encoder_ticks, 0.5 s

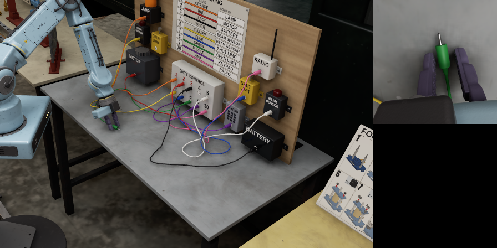R joints -60 58 -31 126 -1 -2 86, 443 168 15, 32 -30 -90, -67 -75 1, 24. Torso joints 577. Base. Camera 623 -1336 1004, 6 84 -55, 100 -4 5
1362,2704,1693,3485,2041,2021,3031,24,577,0,0,2048

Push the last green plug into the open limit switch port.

1362,2705,1694,3484,2041,2021,3031,0,577,0,0,2048
